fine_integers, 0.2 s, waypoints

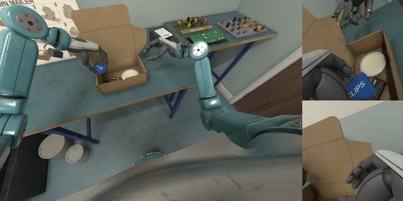R 595 -146 917, 10 88 -46, 98 -1 21, 26, tips 15 27 124, 21 67 126, 4 68 126. L 604 77 904, -5 -3 -100, -52 86 1, 40, tips 15 -17 124, 21 -73 125, 4 -73 125. Base. Camera 187 -22 1219, 48 -17 -86, -33 -94 0
59502,-14638,91734,-15045,-16952,-11343,2582,1516,2651,12433,2102,6714,12553,417,6752,12553,60353,7744,90365,8248,-29693,176,4040,1516,-1717,12436,2079,-7254,12542,393,-7259,12528,0,0,0

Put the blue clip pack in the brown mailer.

59489,-14626,91753,-15039,-16950,-11348,2597,1464,2641,12431,2097,6695,12555,413,6771,12560,60953,1310,89949,8705,-29838,300,2572,1591,-2685,12293,2064,-6739,12481,413,-7000,12465,0,1,0
